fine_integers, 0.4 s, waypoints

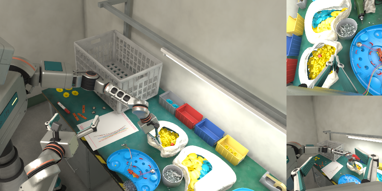R 480 -119 610, 12 98 -13, 98 -9 20, 144. L 829 215 129, 49 -10 -87, -76 -55 -36, 0. Camera 710 -816 1346, 0 76 -65, 99 8 9
47953,-11851,61021,-12992,-14039,-13612,14387,82873,21452,12850,-25301,14084,-7342,8

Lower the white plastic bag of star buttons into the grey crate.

47939,-11854,61019,-12999,-14045,-13610,14393,85118,27453,29196,-23779,15066,-6579,0
